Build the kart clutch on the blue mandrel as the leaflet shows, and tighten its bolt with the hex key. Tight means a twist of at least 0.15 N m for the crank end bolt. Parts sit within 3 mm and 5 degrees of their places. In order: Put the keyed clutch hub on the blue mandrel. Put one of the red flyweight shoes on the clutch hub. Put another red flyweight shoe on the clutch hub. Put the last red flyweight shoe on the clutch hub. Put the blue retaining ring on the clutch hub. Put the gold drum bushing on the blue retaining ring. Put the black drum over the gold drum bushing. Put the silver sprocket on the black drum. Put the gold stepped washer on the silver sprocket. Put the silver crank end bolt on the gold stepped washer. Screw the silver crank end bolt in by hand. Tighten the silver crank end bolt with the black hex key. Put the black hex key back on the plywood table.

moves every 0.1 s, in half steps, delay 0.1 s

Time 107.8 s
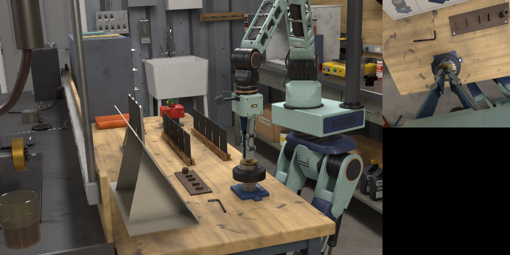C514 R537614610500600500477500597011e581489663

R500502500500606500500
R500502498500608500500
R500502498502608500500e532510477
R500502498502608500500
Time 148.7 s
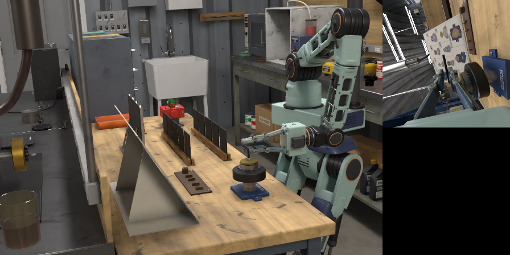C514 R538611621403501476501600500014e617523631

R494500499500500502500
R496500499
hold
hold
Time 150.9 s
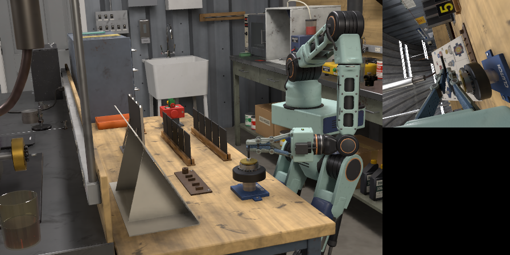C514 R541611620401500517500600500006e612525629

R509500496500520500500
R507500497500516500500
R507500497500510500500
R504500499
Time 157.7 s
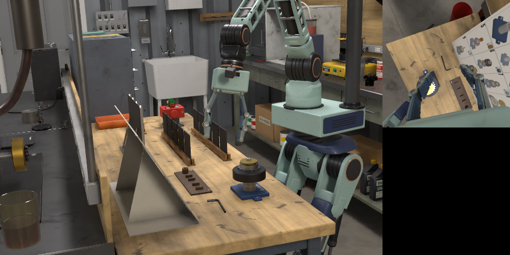C514 R518594592484596477403481486092e572486674

hold
hold
hold
hold
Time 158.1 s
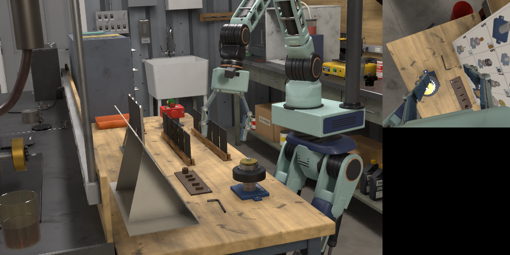C514 R518594592485596478403481486100e572486673

hold
hold
hold
hold
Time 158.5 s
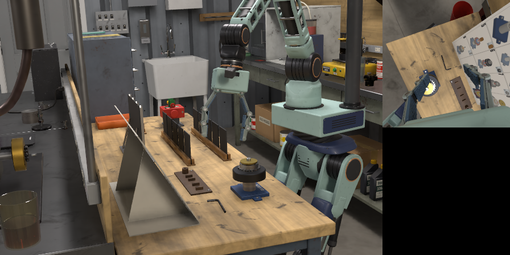C514 R518594592485596478403481486100e572486673

hold
hold
hold
hold
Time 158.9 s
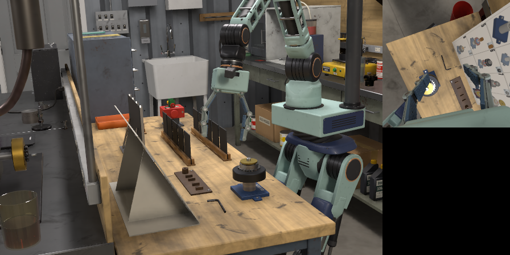C514 R518594592485596478403481486100e572486673

done
